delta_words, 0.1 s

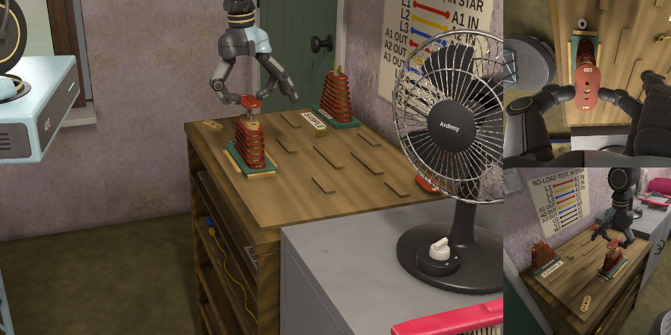R -13 474 1388, 7 100 2, 95 -8 31, 36, tips 0 -31 158, 30 101 174, 0 28 160, -30 100 173. Camera 642, -1 42 91, 100 1 0

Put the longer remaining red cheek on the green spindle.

R right 1 down 2 away 1 cw 1 close 15t500502499i500500500m500496498r500500500
